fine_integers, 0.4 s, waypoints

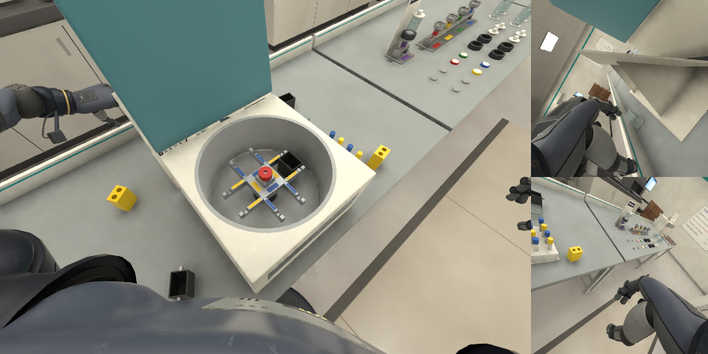R 380 -419 223, 0 0 -100, 99 -15 -1, 43, tips 15 18 125, 24 76 125, 7 76 125, -10 40 66, -21 39 60. L 538 527 129, 44 -7 -89, -57 75 -34, 82, tips 15 2 124, 24 -95 125, 6 -95 125, -10 -40 66, -22 -39 60. Base. Camera 116 15 612, 52 11 -85, 21 -98 0
38030,-41856,22284,-23813,-20408,26,4331,1465,1778,12471,2405,7591,12515,682,7628,12549,-977,4003,6600,-2135,3884,5990,53844,52726,12898,-9410,25520,-3199,8169,1504,161,12432,2388,-9504,12522,635,-9512,12527,-979,-4022,6602,-2151,-3917,5977,0,0,0

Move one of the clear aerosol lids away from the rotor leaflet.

38113,-41872,22232,-23806,-20398,34,4331,1420,1789,12460,2382,7672,12527,679,7633,12545,-982,4002,6604,-2111,3888,6001,64525,44814,7262,-8649,24949,-3623,8130,1511,190,12428,2380,-9461,12515,632,-9530,12528,-981,-4026,6617,-2078,-3895,5943,-3,0,-4
